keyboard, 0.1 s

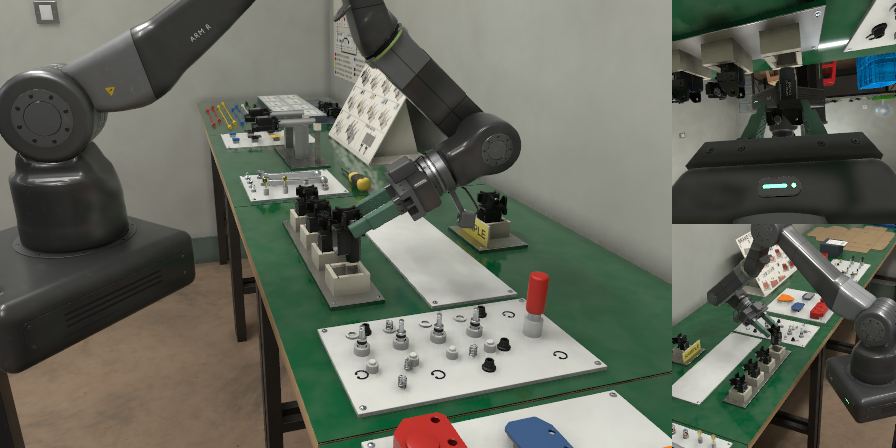R 28 299 801, -86 50 -10, 12 1 -99, 47. Base. Camera 406, 0 35 94, 100 0 0

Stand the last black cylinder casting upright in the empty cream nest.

> x11
